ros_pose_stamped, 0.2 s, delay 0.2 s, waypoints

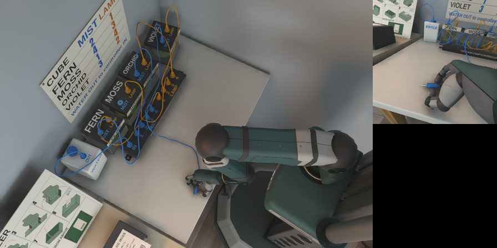R 352 226 -3, 4 53 -85, 100 -4 3, 12, tips 18 28 106, 18 66 108, 6 44 74. Base. Camera 253 470 1361, 19 -31 -93, -83 -56 2
pose: {position: {x: 0.3517, y: 0.2260, z: -0.0029}, orientation: {x: -0.689, y: -0.669, z: -0.208, w: 0.184}}
gripper: {position: 0.0119}
thumb: {thumb_x: 0.0175, thumb_y: 0.0279, thumb_z: 0.1059}
index: {index_x: 0.0178, index_y: 0.0661, index_z: 0.1080}
middle: {middle_x: 0.0063, middle_y: 0.0435, middle_z: 0.0745}
base: {forward: 0.0000, left: 0.0000, turn_left: 0.000}

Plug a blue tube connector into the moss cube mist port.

pose: {position: {x: 0.3522, y: 0.2257, z: -0.0041}, orientation: {x: -0.690, y: -0.669, z: -0.209, w: 0.182}}
gripper: {position: 0.0040}
thumb: {thumb_x: 0.0179, thumb_y: 0.0329, thumb_z: 0.1063}
index: {index_x: 0.0187, index_y: 0.0588, index_z: 0.1081}
middle: {middle_x: 0.0065, middle_y: 0.0435, middle_z: 0.0748}
base: {forward: 0.0000, left: 0.0000, turn_left: 0.001}
